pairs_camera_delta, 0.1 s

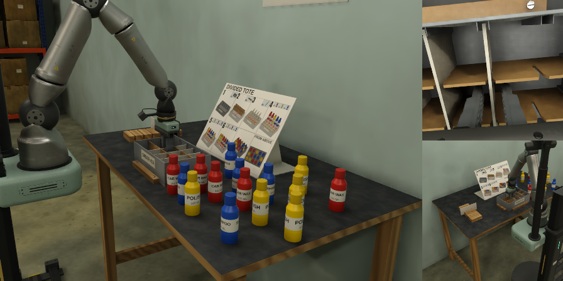R -157 44 1351, -1 96 29, -51 -25 82, 22. Base. Camera 482, 1 -96 -28

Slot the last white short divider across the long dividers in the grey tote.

position x=+0 y=-6 z=-2
